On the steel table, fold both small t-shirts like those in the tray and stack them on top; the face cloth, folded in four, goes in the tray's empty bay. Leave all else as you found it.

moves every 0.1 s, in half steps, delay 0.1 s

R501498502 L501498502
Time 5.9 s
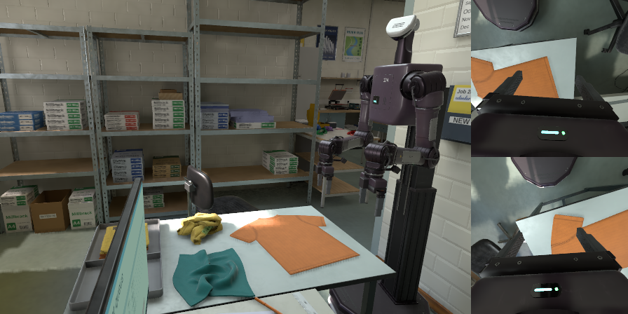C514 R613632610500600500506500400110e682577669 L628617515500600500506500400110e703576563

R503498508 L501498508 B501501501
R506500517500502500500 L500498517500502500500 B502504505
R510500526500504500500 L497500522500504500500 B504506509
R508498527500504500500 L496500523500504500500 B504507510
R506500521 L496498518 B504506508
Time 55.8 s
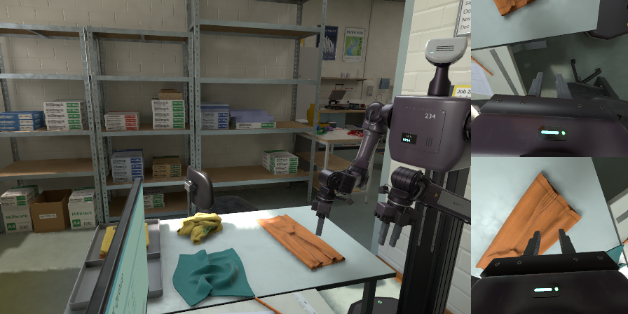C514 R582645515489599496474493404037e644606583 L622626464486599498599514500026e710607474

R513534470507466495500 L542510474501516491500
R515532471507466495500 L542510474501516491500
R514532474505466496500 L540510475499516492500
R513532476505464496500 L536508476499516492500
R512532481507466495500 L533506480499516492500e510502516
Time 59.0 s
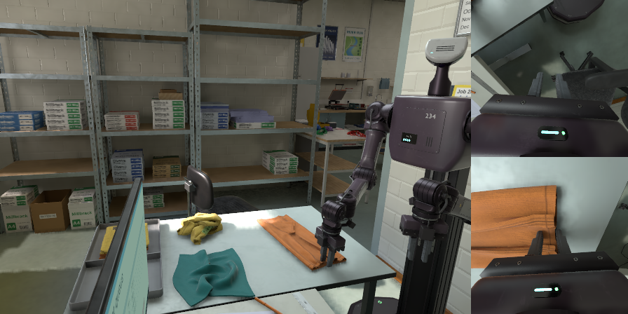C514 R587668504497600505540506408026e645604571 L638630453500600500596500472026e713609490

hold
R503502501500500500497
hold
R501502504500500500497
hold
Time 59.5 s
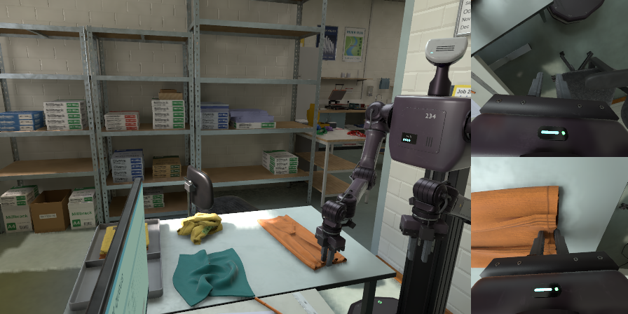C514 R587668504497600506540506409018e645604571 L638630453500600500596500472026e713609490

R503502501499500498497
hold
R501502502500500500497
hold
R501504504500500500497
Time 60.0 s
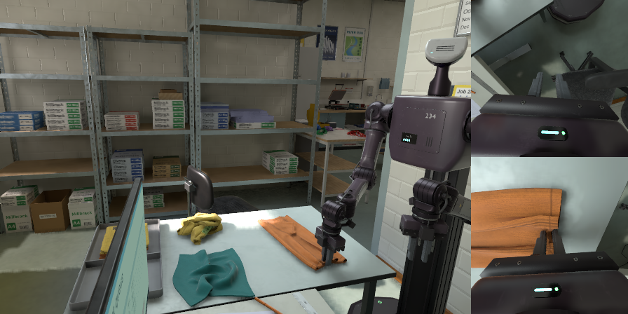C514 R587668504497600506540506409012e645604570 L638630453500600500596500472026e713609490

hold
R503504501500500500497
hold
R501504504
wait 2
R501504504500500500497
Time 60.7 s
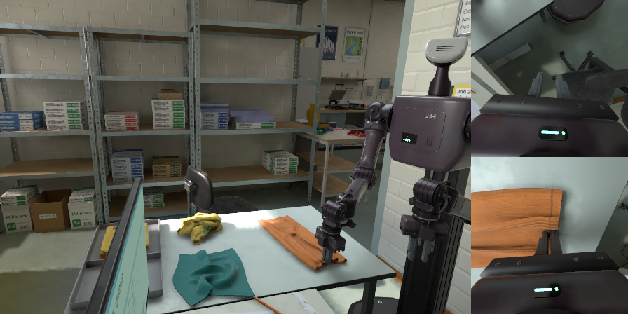C514 R587668503497600506540506409004e645604570 L638630453500600500596500472026e713609490

hold
Re495500508
hold
Re491500505
R501504504499500498507
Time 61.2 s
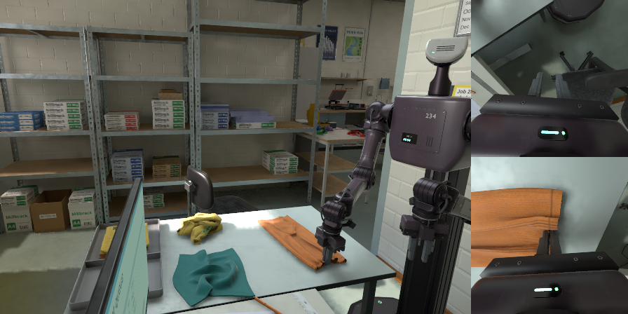C514 R587668503497600506540507409002e644604572 L638630453500600500596500472026e713609490

Re487496500
hold
Re482492498
Re475490496
Re475490494
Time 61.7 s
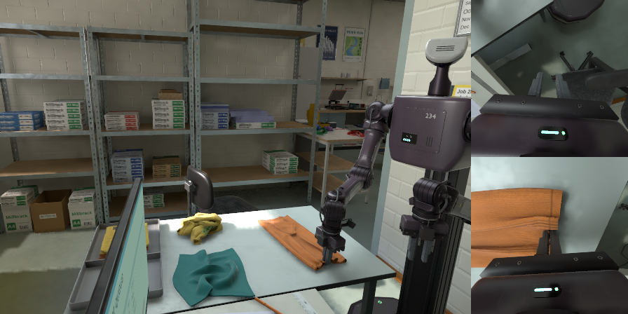C514 R587668503497600506540506409003e641603572 L638630453500600500596500472026e713609490

Re475490494
Re472486493
Re468484493
Re464482494
Re462480495
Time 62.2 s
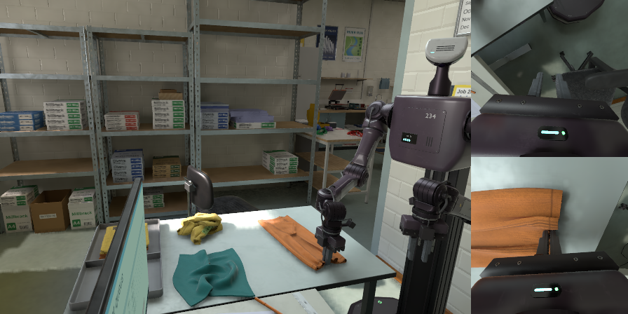C514 R587668503497600506540506409003e634600571 L638630453500600500596500472026e713609490

Re460476495
R503504503e458474496
Re456472497
Re456470497
Re457470499
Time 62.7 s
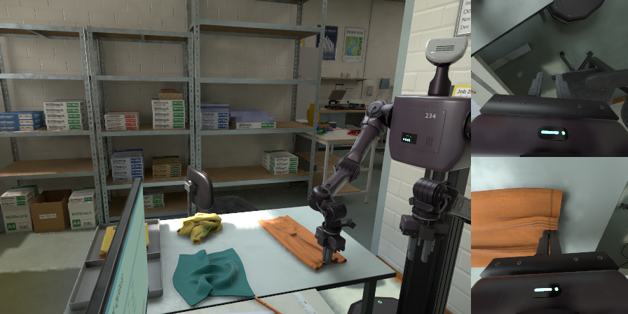C514 R587668503497600506540506409003e624594570 L638630453500600500596500472026e713609490

Re459468498
Re463468498
R502502506
R502498506
R500492506
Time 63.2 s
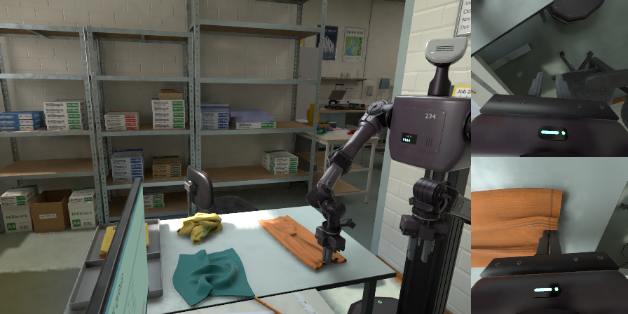C514 R587668504498600506540506409003e615587570 L638630453500600500596500472026e713609490

R499484509e491492503
R499474509e489488504
R496466508498500501500e470470505
R495462510e442438510
R494458519e435426513
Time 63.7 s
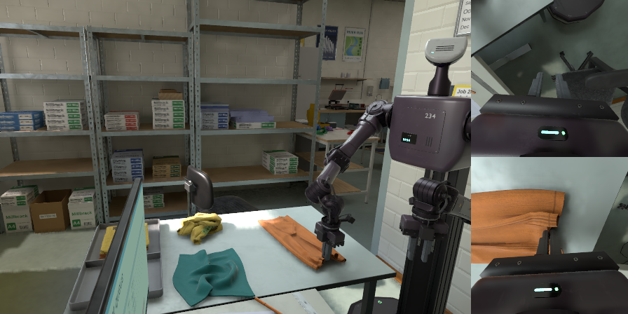C514 R587663505497600505540506409003e611584572 L638630453500600500596500472026e713609491

R491454527e444430516
R489448529e454434521
R488442532499500496500e460436530
R486440539497500497500e466444540
R484442544495500498500e472450551
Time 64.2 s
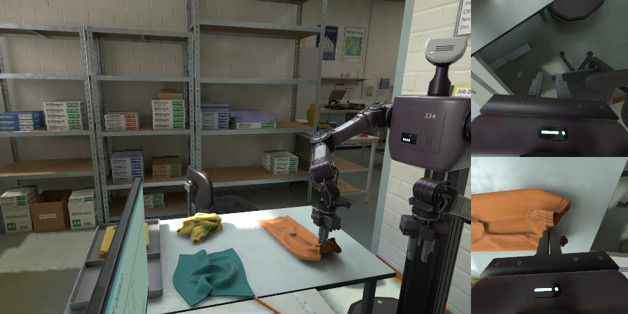C514 R584649511498600504540505409003e597565579 L638630453500600500596500472026e713609491

R480444545494500496500e477450553
R479448548492500495500e481450558
R478450551490500495500e485444569
R477456553487500494500e492450573
R477462555487500494500e499450575
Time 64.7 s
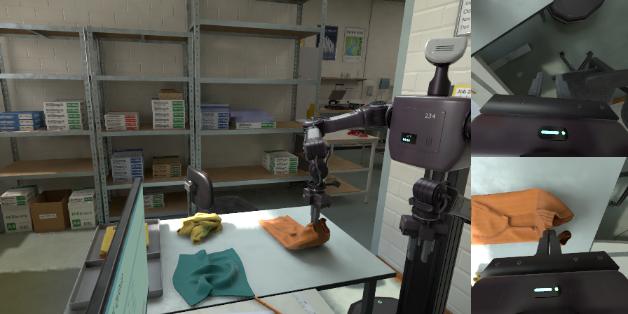C514 R577633526501600496540496408003e590548601 L638630453500600500596500472026e713609491

R476468558487500494500e504454571
R476472558487500494500e513472570
R476480558487500494500
R475486560487500494500
R475494560487500494500
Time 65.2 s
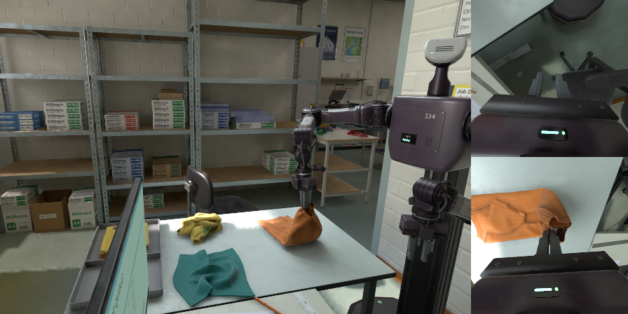C514 R571626542507598483539482410003e595541621 L638630453500600500596500472026e713609491

R475500560487500494500
R474506558487500494500
R474510558487500494500
R476514558487500494500
R476520556487500494500
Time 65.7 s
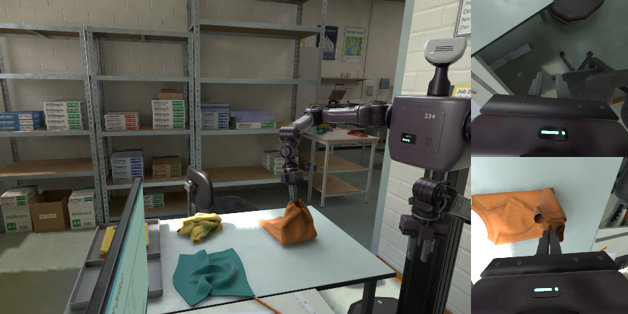C514 R563628559513595471538468413003e602542634 L638630453500600500596500472026e713609490

R477528553488500496500
R480534552488500496500
R482540549487502494500e503506501
R480544545487502494500
R481546541488500496500
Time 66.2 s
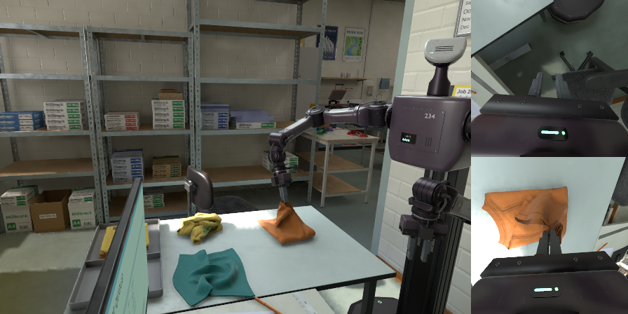C514 R557637574518589459535455418003e604544636 L638630453500600500596500472026e713609491

R486550537488500496500
R489550534488500496500
R491548527490500495500
R491542522490500497500
R494538519493500498500
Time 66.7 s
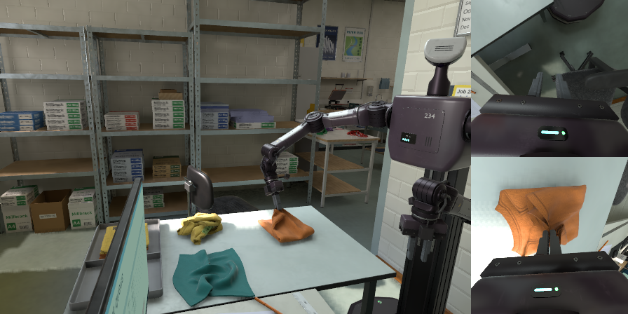C514 R553650583522584450533445423003e602550631 L638630453500600500596500472026e713609491

R497534514493500498500
R498530511495500498500
R499524509495502498500
R500520506
R501512504497500499500
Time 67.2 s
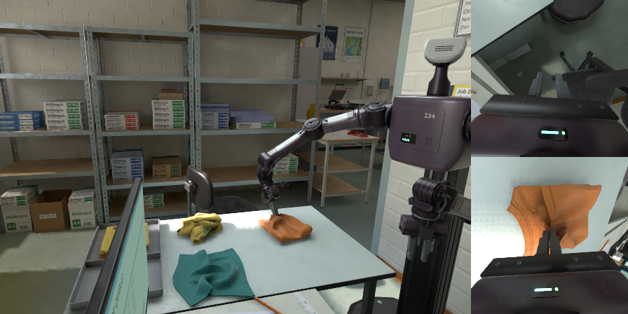C514 R551660587524579444532439427003e599558621 L638630453500600500596500472026e713609491

R503506501
hold
hold
hold
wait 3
R506496500
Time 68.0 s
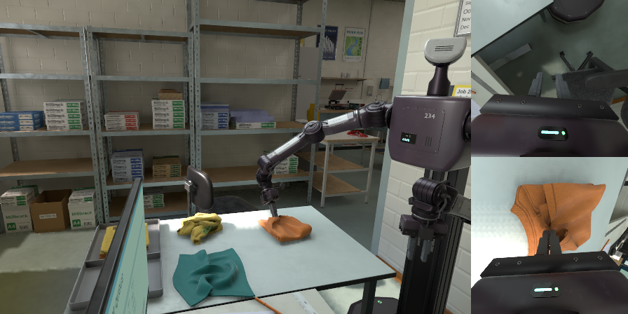C514 R551662587525579443531438428003e598560619 L638630453500600500596500472026e713609491

hold
hold
hold
R502496499498500501500
R501494502497500499500
R500492506497500497500
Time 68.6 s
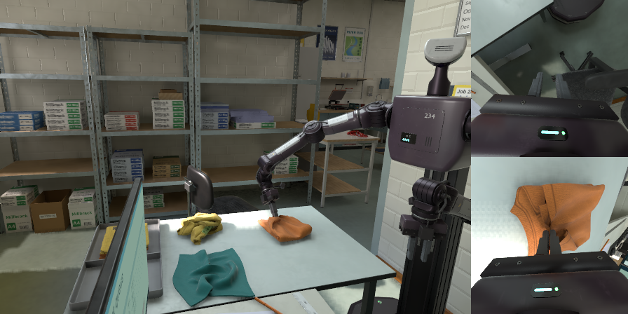C514 R551662588525578443531438428003e598560619 L638630453500600500596500472026e713609491

R499490509495500498500
R499492509493500498500
R500494511492500496500
R500498511492500496500
R497500510493500498500
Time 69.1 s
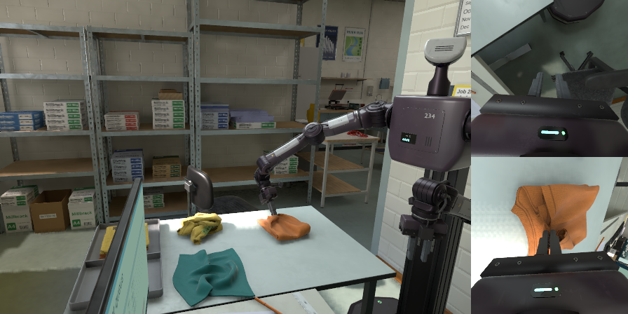C514 R550661590527574439530433432003e598562615 L638630453500600500596500472026e713609491

R499504509493500498500
R500506506493500498500
R502504506495500498500
R503502503
hold
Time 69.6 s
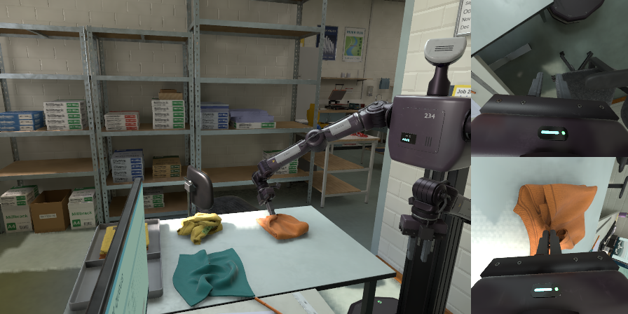C514 R548662593529570434528428436003e600570609 L638630453500600500596500472026e713609491

hold
hold
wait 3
R506494498e497490510
R506490498e493480517
R505484496503502501500
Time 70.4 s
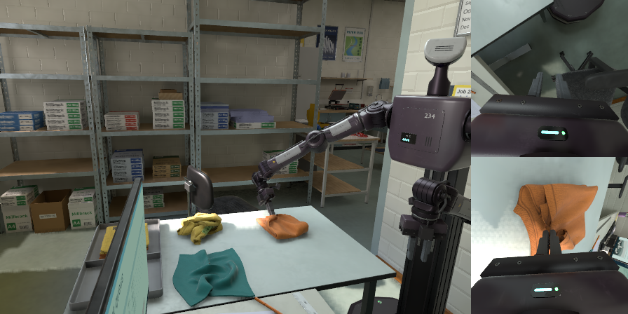C514 R548662593529570434528428436003e599568611 L638630453500600500596500472026e713609491

R505478496505500502500
R506470494506498504500
R508464493508500504500
R509458490510500503500
R510452488512500504500
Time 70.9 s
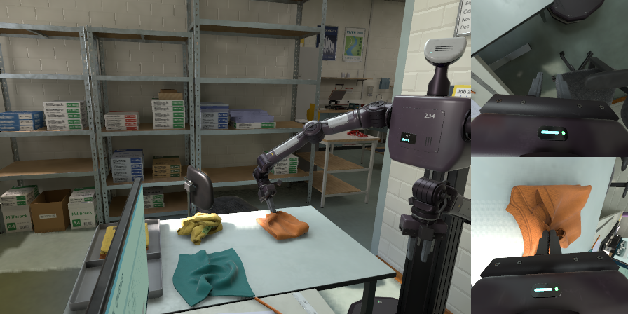C514 R549656591526574438529433432003e598555621 L638630453500600500596500472026e713609491

R512442485513500506500
R512436485513498506500
R510440486513498506500
R507452489513500506500
R503480501510500503500
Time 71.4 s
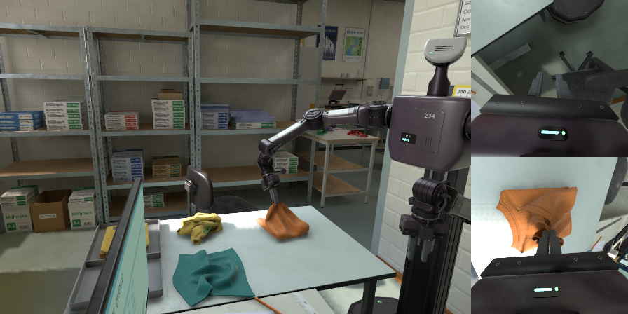C514 R551642588523582447533443425003e602544633 L638630453500600500596500472026e713609491

R498508511504500501500
R492528520
R491538527
R491542527
R493540522
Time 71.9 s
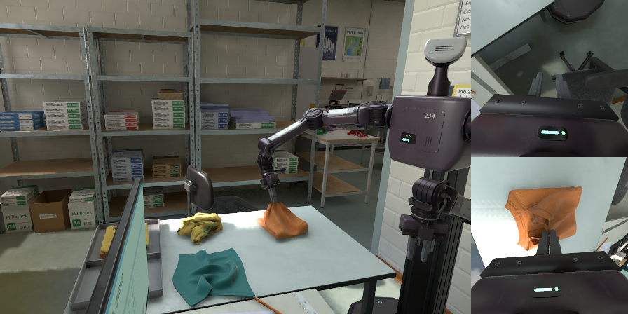C514 R549645592522584451533446423003e601545631 L638630453500600500596500472026e713609490

R495538517498500501500
R497538514
R497536510
R500532506498500501500
R501524504
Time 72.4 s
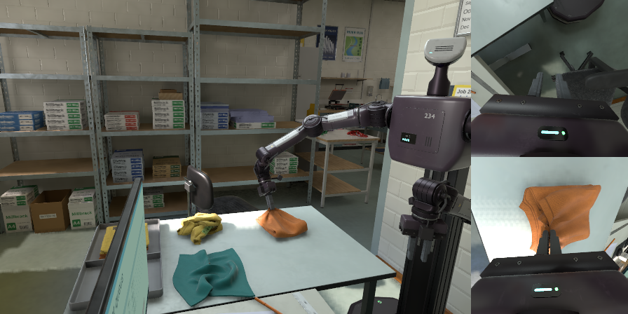C514 R547656597522584450533445423003e598553622 L638630453500600500596500472026e713609491

R501520504
R503514503500500500500
R504508499
R504504499
R504502499
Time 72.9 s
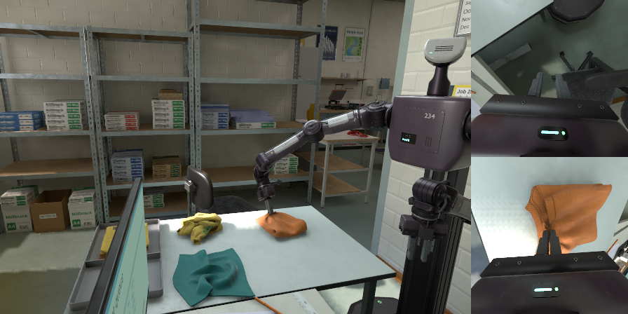C514 R546662597522583449534444424003e597559617 L638630453500600500596500472026e713609491

hold
hold
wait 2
R504498501500500500523
hold
hold
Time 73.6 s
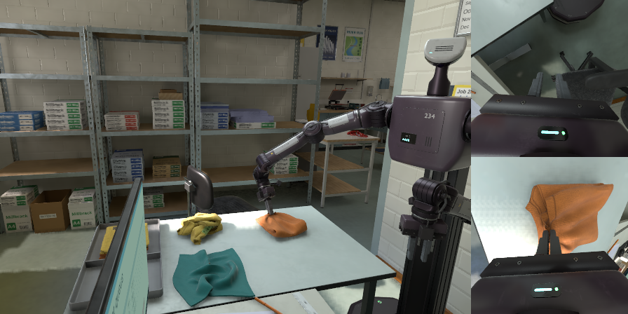C514 R546663598522583449533444424003e597560616 L638630453500600500596500472026e713609491

hold
hold
R504496499
hold
R504496499
R504494499
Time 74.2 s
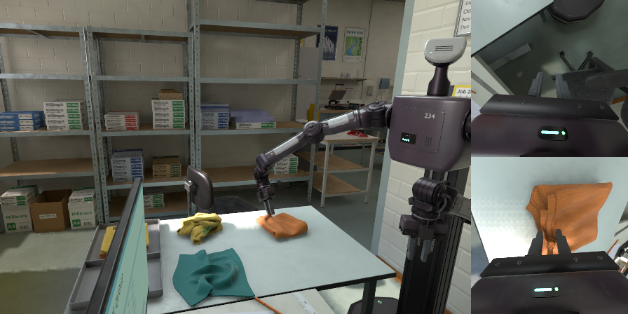C514 R546662598522583449533444424026e597560616 L638630453500600500596500472026e713609491

R504492499
R504490499
R503488501
R502482506
R500476511
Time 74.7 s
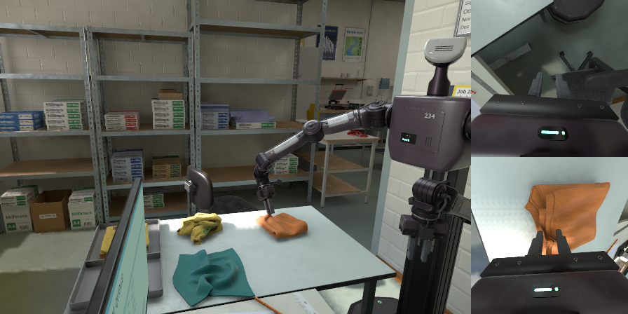C514 R546661598522583449533444424026e597558618 L638630453500600500596500472026e713609491

R498468513
R498462513503500501500
R498454511510500505500
R499446509518500508500
R500440511520500510500
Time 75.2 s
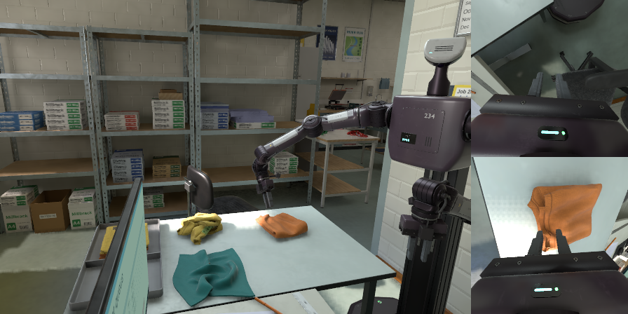C514 R545652601521585452534447422026e598551623 L638630453500600500596500472026e713609491

R501440508518500508500
R501452504513500506500
R503468501510500503500
R502482499
hold
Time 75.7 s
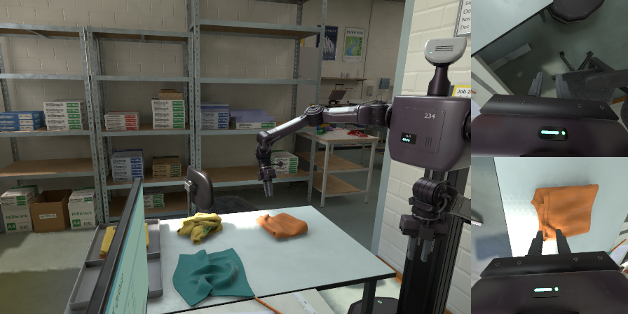C514 R544639603515593465537462415026e602541634 L638630453500600500596500472026e713609491

hold
hold
B500499501
B497492511
B493479527
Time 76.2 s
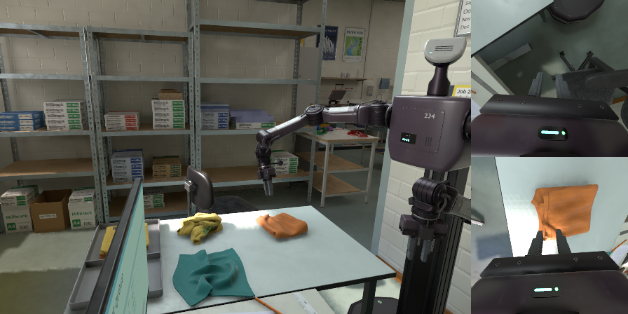C514 R544638603515593465537462415026e602541634 L638630453500600500596500472026e713609491

B490467543
B488459552
B487458554
B489463547
B493475533
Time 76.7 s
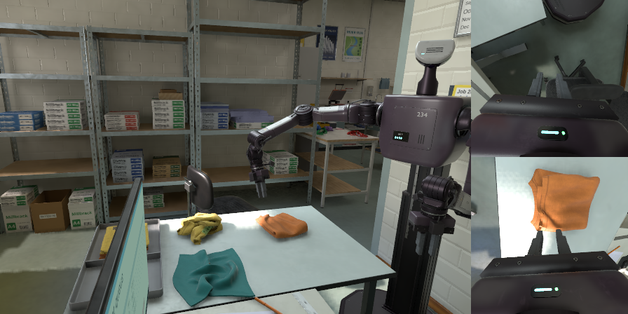C514 R533639596520593468550462422026e586541635 L650630462500600500599500488026e719609511

B497489515
hold
hold
hold
hold
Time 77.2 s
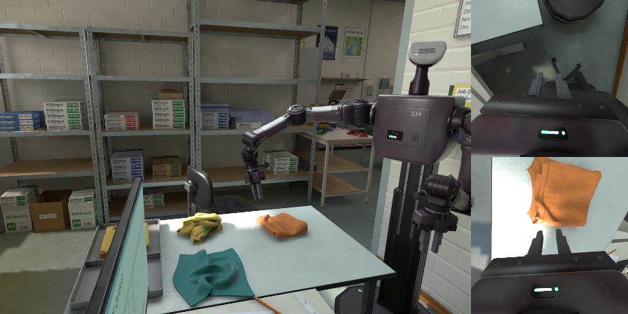C514 R530638590522593470555462425026e580541634 L655631465500600500600500494026e720609519

hold
hold
hold
hold
hold
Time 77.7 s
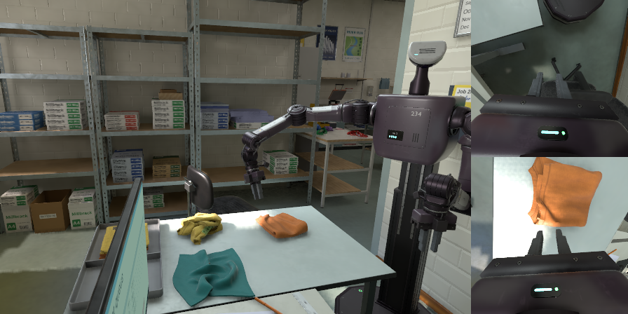C514 R530639592522593469555462425026e580541634 L654630466500600500600500494026e720609519

hold
R501498497
R498498488499496503500
R493498475496492508500
R488496462494488513500
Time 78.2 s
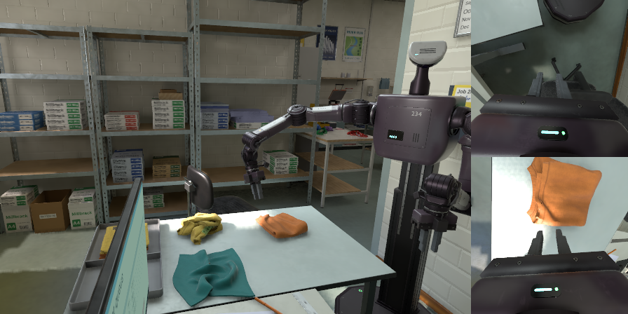C514 R529639590522593469557462427026e579541633 L654630466500600500600500494026e720609519

R485494448491484516500e496512484
R481492435490482520500e493516481
R475490424489480523500e495516474
R471484408485478529500e493518475
R471482396484476531500e495522470
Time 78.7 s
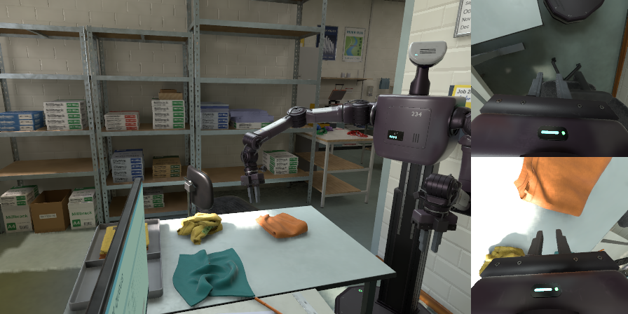C514 R522637572510593464575469441026e578544628 L654630466500600500600500494026e720609519

R470474388483478534500e495522470
R470466381481480537500e498524471
R468456377480480539500e499528467
R468446377478484540500e500532466
R467438380476488540500e503534467
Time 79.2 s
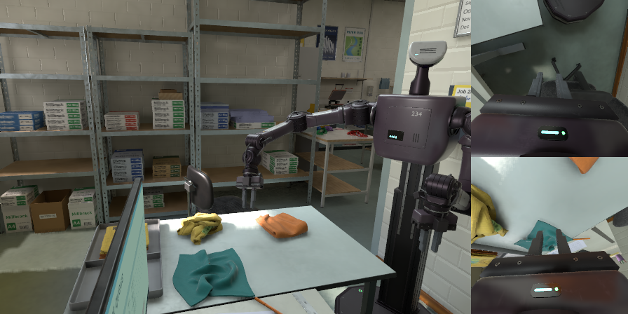C514 R513630543491586450591487461026e577549622 L654630465500600500600500494026e720609519

R465432387478494540500e504534464
R466426400478500540500e507542468
R463420416479506537500e511542471
R460420436481512535500e513542470
R458422454481518530500e514544469
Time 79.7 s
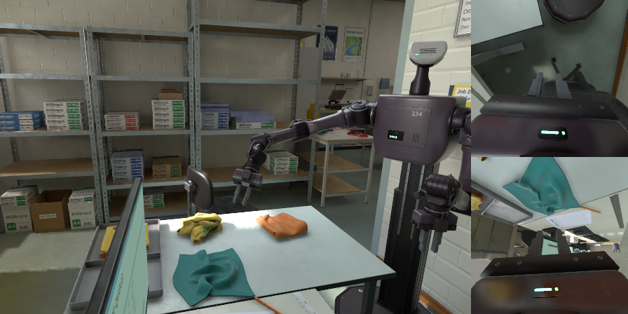C514 R502611514464566434592515465026e579559614 L654630465500600500600500494026e720609519

R457428469481522524500e518546468
R457434486481526518500e522548467
R455446506481530511500e525548470
R456460525483534506500e528546471
R457476545485536501500e530544472
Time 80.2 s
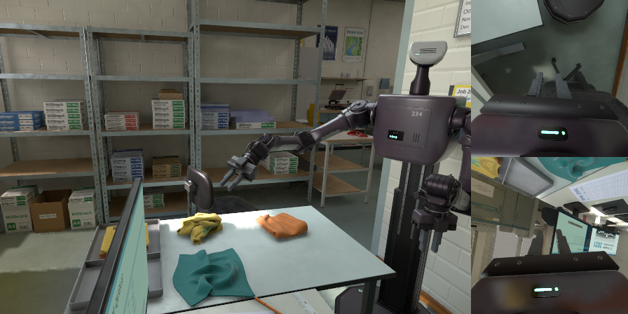C514 R487592508436544437576524439026e586575606 L654630465500600500600500494026e720609519

R459494564487538494500e532542476
R464514577490538491500e530540478
R472528582491536488500e532536482
R480540586495534485500e530532483
R488548585496530482500e527528486
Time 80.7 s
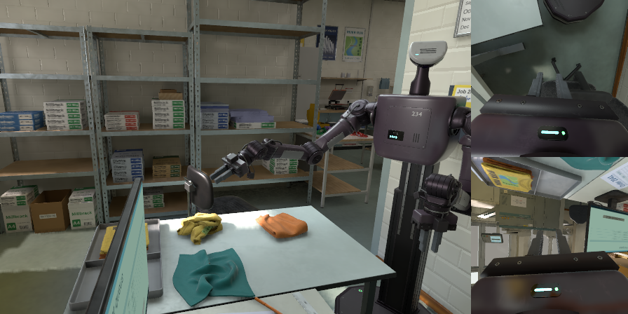C514 R477595528421545459551511415026e595586601 L654630465500600500600500494026e720609519

R495552580496526482500e525524487
R501550574498524484500e523518487
R507548566498522484500e518516491
R509540554499518485500e514512493
R509534543500512489500e511508494
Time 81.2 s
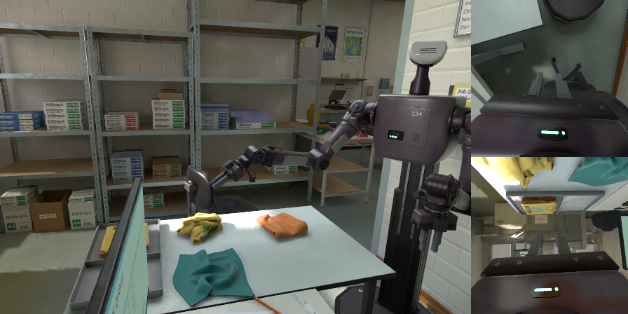C514 R477610549422558475531502405026e602592599 L654630466500600500600500494026e720609519

R507522531500508494500e507504495
R506512517501506496500
hold
R503496501500500500500
hold
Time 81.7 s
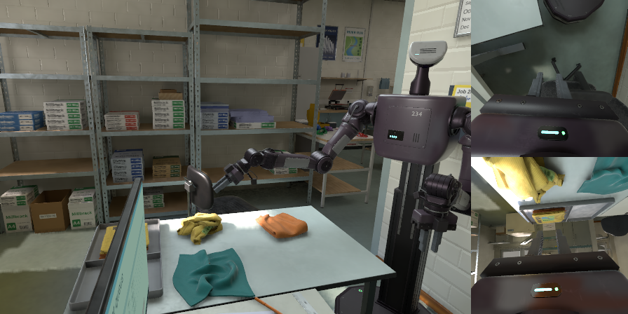C514 R478614555424562480526500403026e603593599 L654630466500600500600500494026e720609519

hold
R504498499
R504506499e497506497 L503508501e497508497
R504520499e497520497 L502522499e497522497
R502534499e497532497 L502534499e497536497
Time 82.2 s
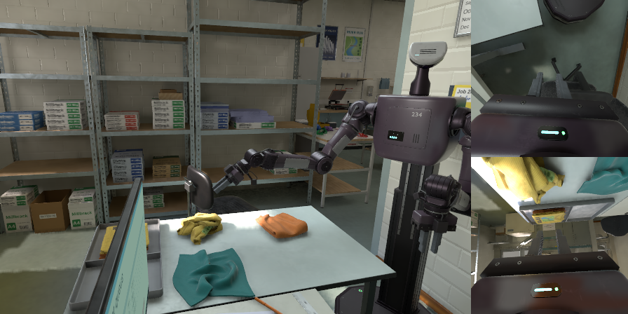C514 R478616555424562479526500403026e603594599 L654632466500600500600500494026e720610519

R502544499e497538497 L502544499e497540499
R503548501e497538499 L503550501e500540500
R503542501e497538499 L504546501e499540498
R503534501e497538497 L504538501e497540497
R504534501e497538497 L502538499e497540497
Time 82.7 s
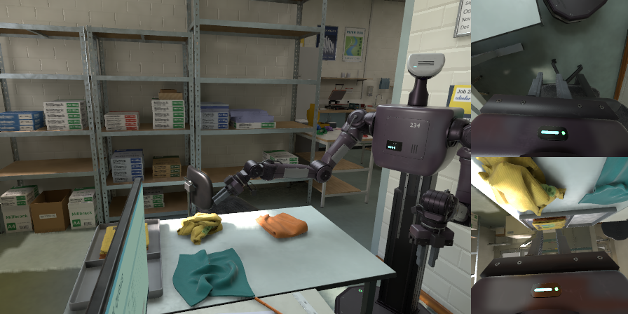C514 R478630555424562480526500403026e604607599 L654646466500600500600500494026e721623519

R504538499e497536499 L502540499e497540497
R502536499e495536498 L503538501e497540497
R503534501e495536498 L503536501e497540497
R503532501e497536497 L502534499e494540496
R503524501e495536498 L502526499e492540495
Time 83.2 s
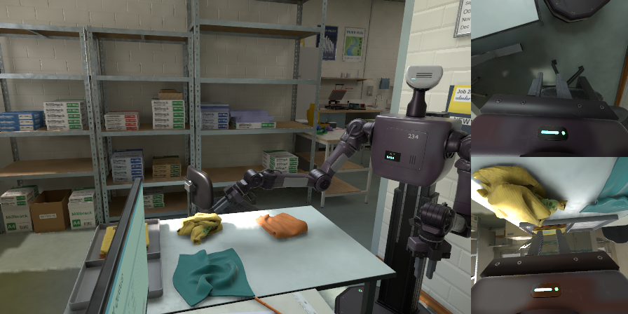C514 R478639555424562480526500403026e603616599 L654655466500600500600500494026e721632519

hold
hold
hold
hold
hold
